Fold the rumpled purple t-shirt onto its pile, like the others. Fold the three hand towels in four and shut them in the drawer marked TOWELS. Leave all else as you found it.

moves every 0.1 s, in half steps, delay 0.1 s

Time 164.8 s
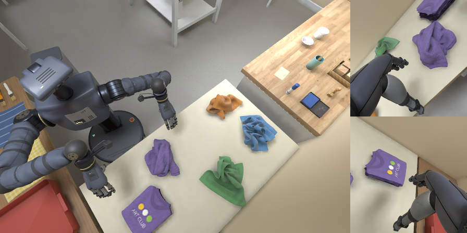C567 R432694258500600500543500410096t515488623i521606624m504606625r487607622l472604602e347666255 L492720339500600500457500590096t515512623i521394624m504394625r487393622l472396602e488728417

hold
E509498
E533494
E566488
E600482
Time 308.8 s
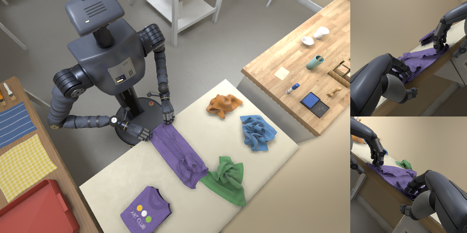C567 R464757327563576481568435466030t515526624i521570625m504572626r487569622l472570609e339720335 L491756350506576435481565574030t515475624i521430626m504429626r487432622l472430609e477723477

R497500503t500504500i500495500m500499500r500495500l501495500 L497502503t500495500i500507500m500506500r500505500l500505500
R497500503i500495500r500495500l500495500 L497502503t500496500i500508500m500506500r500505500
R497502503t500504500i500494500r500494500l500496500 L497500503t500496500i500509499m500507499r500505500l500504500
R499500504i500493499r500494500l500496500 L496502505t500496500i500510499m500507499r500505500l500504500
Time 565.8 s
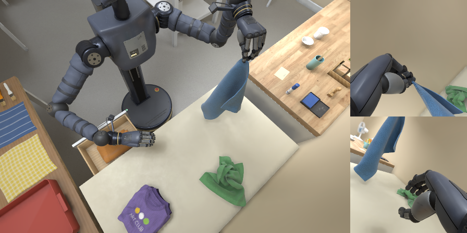C567 R472706309565575512576435493044t515517624i521576625m504577626r488577621l473579609e355694342 L568615358515581443480559578000t513450622i522449626m503454623r487453622l472451610e564664436

hold
hold
hold
hold
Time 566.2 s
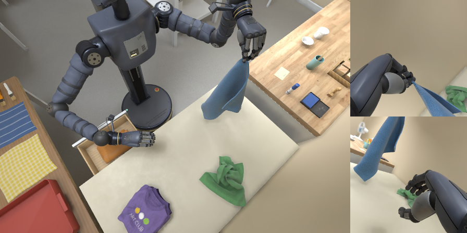C567 R472706309565575512576435493044t515517624i521576625m504577626r488577621l473579609e355694342 L568615358515581443480559578000t513450622i522449626m503454623r487453622l472451610e564664436

hold
hold
hold
hold
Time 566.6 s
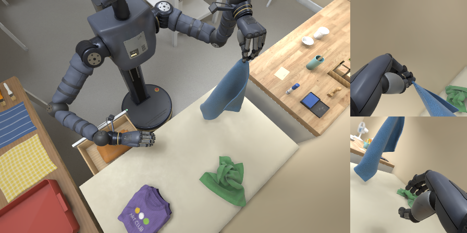C567 R472706309565575512576435493044t515517624i521576625m504577626r488577621l473579609e355694342 L568615358515581443480559578000t513450622i522449626m503454623r487453622l472451610e564664436

hold
hold
hold
hold
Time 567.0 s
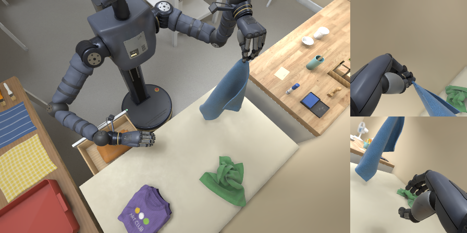C567 R472706309565575512576435493044t515517624i521576625m504577626r488577621l473579609e355694342 L568615358515581443480559578000t513450622i522449626m503454623r487453622l472451610e564664436

hold
hold
hold
hold
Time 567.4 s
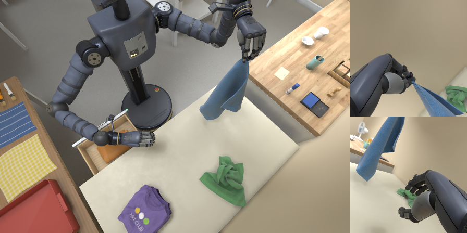C567 R472706309565575512576435493044t515517624i521576625m504577626r488577621l473579609e355694342 L568615358515581443480559578000t513450622i522449626m503454623r487453622l472451610e564664436

hold
hold
hold
hold
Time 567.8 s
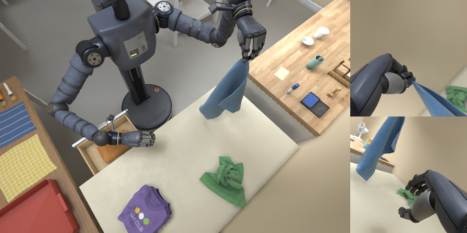C567 R472706309565575512576435493044t515517624i521576625m504577626r488577621l473579609e355694342 L568615358515581443480559578000t513450622i522449626m503454623r487453622l472451610e564664436

hold
hold
hold
hold
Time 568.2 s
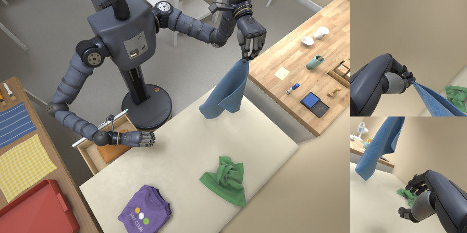C567 R472706309565575512576435493044t515517624i521576625m504577626r488577621l473579609e355694342 L568615358515581443480559578000t513450622i522449626m503454623r487453622l472451610e564664436

hold
hold
hold
hold
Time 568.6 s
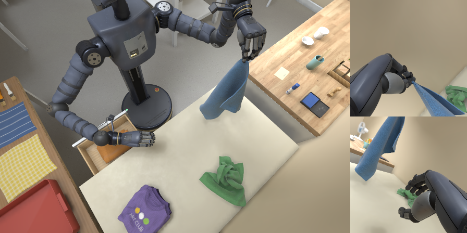C567 R472706309565575512576435493044t515517624i521576625m504577626r488577621l473579609e355694342 L568615358515581443480559578000t513450622i522449626m503454623r487453622l472451610e564664436

hold
hold
hold
hold
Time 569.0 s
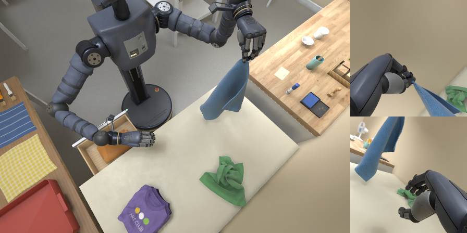C567 R472706309565575512576435493044t515517624i521576625m504577626r488577621l473579609e355694342 L568615358515581443480559578000t513450622i522449626m503454623r487453622l472451610e564664436

hold
hold
hold
hold
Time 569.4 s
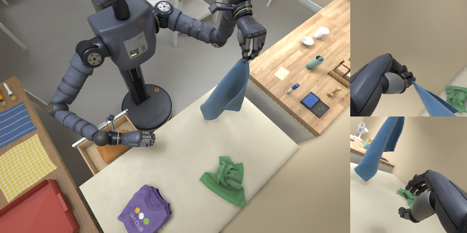C567 R472706309565575512576435493044t515517624i521576625m504577626r488577621l473579609e355694342 L568615358515581443480559578000t513450622i522449626m503454623r487453622l472451610e564664436

hold
hold
hold
hold
hold
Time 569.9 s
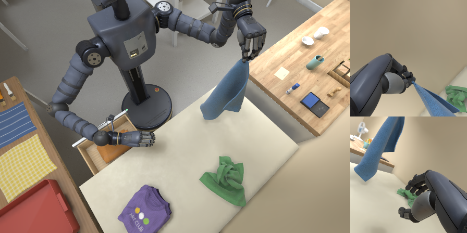C567 R472706309565575512576435493044t515517624i521576625m504577626r488577621l473579609e355694342 L568615358515581443480559578000t513450622i522449626m503454623r487453622l472451610e564664436

hold
hold
hold
hold
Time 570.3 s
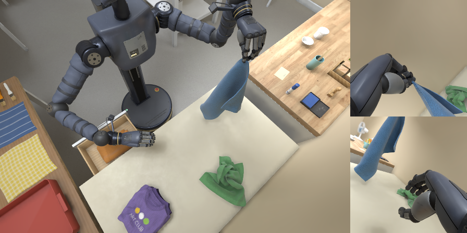C567 R472706309565575512576435493044t515517624i521576625m504577626r488577621l473579609e355694342 L568615358515581443480559578000t513450622i522449626m503454623r487453622l472451610e564664436

hold
hold
hold
hold
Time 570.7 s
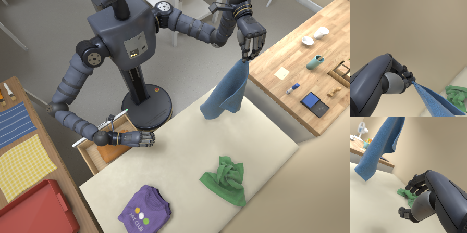C567 R472706309565575512576435493044t515517624i521576625m504577626r488577621l473579609e355694342 L568615358515581443480559578000t513450622i522449626m503454623r487453622l472451610e564664436

hold
hold
hold
hold
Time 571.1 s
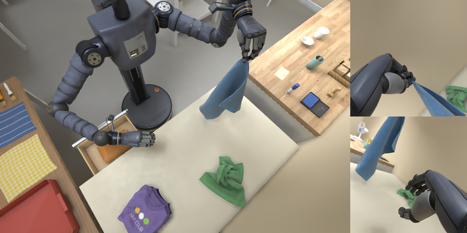C567 R472706309565575512576435493044t515517624i521576625m504577626r488577621l473579609e355694342 L568615358515581443480559578000t513450622i522449626m503454623r487453622l472451610e564664436

hold
hold
hold
hold
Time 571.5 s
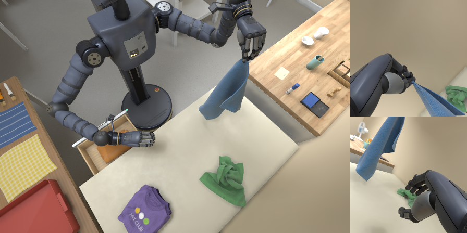C567 R472706309565575512576435493044t515517624i521576625m504577626r488577621l473579609e355694342 L568615358515581443480559578000t513450622i522449626m503454623r487453622l472451610e564664436

hold
hold
hold
hold
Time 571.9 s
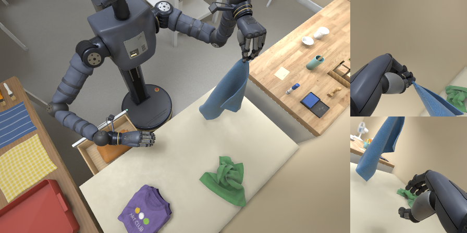C567 R472706309565575512576435493044t515517624i521576625m504577626r488577621l473579609e355694342 L568615358515581443480559578000t513450622i522449626m503454623r487453622l472451610e564664436

hold
hold
hold
hold
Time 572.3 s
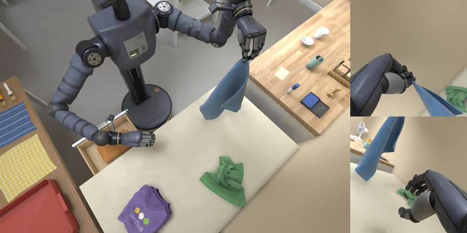C567 R472706309565575512576435493044t515517624i521576625m504577626r488577621l473579609e355694342 L568615358515581443480559578000t513450622i522449626m503454623r487453622l472451610e564664436

hold
hold
hold
hold
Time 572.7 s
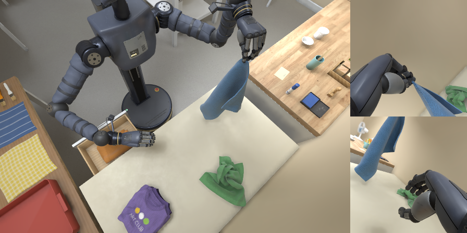C567 R472706309565575512576435493044t515517624i521576625m504577626r488577621l473579609e355694342 L568615358515581443480559578000t513450622i522449626m503454623r487453622l472451610e564664436

hold
hold
hold
hold
Re505514507
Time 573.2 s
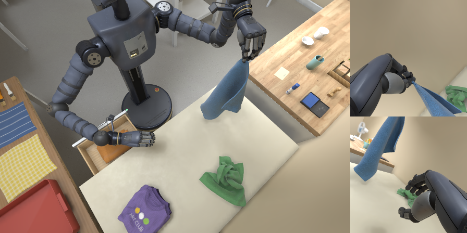C567 R472706309565575512576435493044t515517624i521576625m504577626r488577621l473579609e355694342 L568615358515581443480559578000t513450622i522449626m503454623r487453622l472451610e564664436

Re511528512
R503498503503502500500t500499500i500501500m500501500r500501500l500501500e511528512
R511496506507508498500
R518492512511514496500
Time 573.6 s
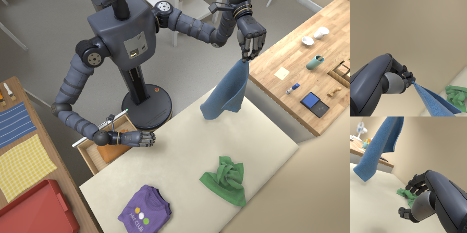C567 R473706309565575512576435491045t515517624i521577625m504577626r488577621l473579609e357699344 L568615358515581443480559578000t513450622i522449626m503454623r487453622l472451610e564664436

R527488517516518493500
R532486521519520492500
R535484521521522494500
R533484520519522492500
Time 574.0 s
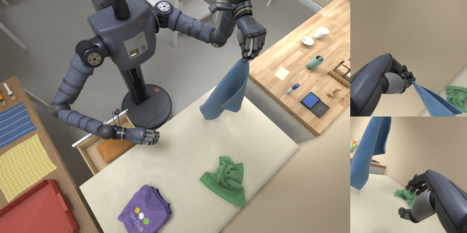C567 R479703313570570512570435472046t515517624i521577625m504577626r488578621l473580609e356697343 L568615358515581443480559578000t513450622i522449626m503454623r487453622l472451610e564664436

R529484519516518493500e502464476
R528486520516514493500e512502492
R529484519516514493500e527560517
R533482520518518491500e551606539
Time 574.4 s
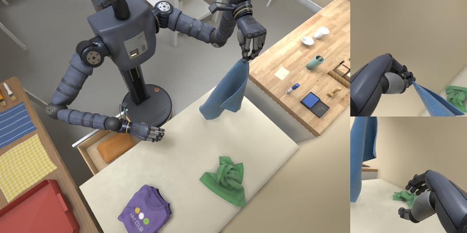C567 R486700317575565511563436456046t515517624i521577625m504577626r488578621l473580609e356691339 L568615358515581443480559578000t513450622i522449626m503454623r487453622l472451610e564664436

R536482516519522492500e569618552
R537480518519524492500e582608555
R539478519521524494500
R539478519522520492500
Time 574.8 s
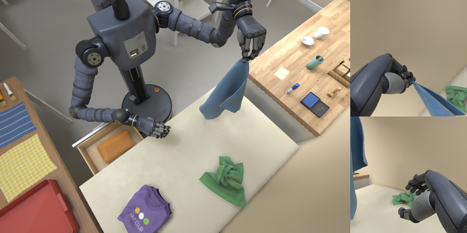C567 R494695321580559508550440438046t515517624i521577625m504577626r488578621l473580609e370714348 L568615358515581443480559578000t513450622i522449626m503454623r487453622l472451610e564664436

R540474517523516491500
R539470519526512490500
R540466520526512490500
R540464520526512490500
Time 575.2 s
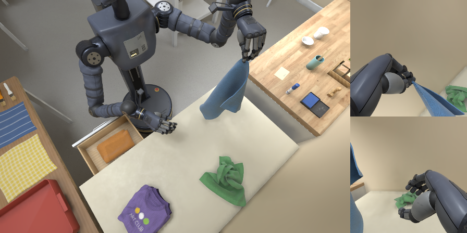C567 R502689325585552509539450422046t515517624i521577625m504577626r488578621l473580609e389727356 L568615358515581443480559578000t513450622i522449626m503454623r487453622l472451610e564664436

R542462519526510490500
R542462519526510490500e585504516
R542462519526510490500e572494500
R544462518526510490500e560484484
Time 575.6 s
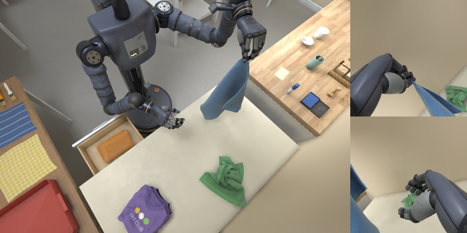C567 R512681329589544511529465411046t515517624i521577625m504577626r488578621l473580609e409730361 L568615359515581443480559578000t513450622i522449626m503454623r487453622l472451610e564664436

R546466517526512490500e555478478
R547468518528512492500e552474478
R549472519526510490500e551472479
R552478519526510490500e548474483
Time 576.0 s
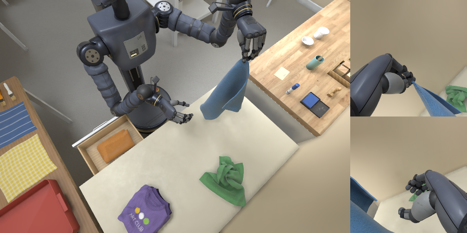C567 R522673333593535512519482403046t515517624i521577625m504577626r488578621l473580609e421726357 L568615358515581443480559578000t513450622i522449626m503454623r487453622l472451610e564664436

R557486519526510490500e547472484
R563492518522510492500e545470483
R565502515515506494500e538468479
R566512511508502496500e527466473
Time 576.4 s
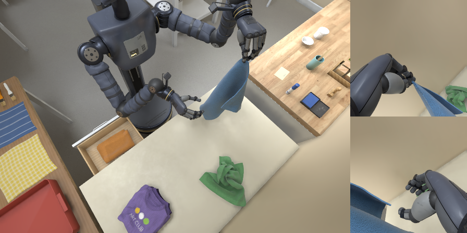C567 R535670337596527510511498401046t515517624i521577625m504577626r488578621l473580609e432719354 L568615359515581443480559578000t513450622i522449626m503454623r487453622l472451610e564664436

R560516506e519466471
R544514503e512470473
R529510503e508478481
Re503488490
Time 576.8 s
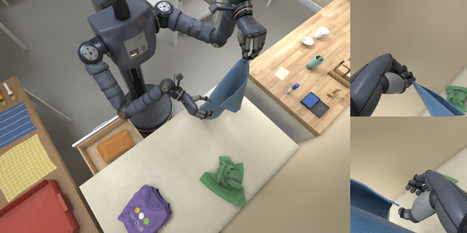C567 R547673338596526510511500401046t515517624i521577625m504577626r488578621l473580609e436713348 L568615358515581443480559578000t513450622i522449626m503454623r487453622l472451610e564664436

hold
hold
hold
hold
R500500500
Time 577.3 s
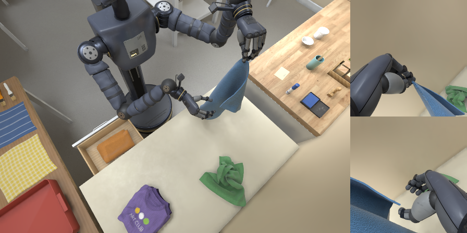C567 R548674338596526510511500401046t515517624i521577625m504577626r488578621l473580609e436711347 L568615358515581443480559578000t513450622i522449626m503454623r487453622l472451610e564664436

hold
hold
hold
hold
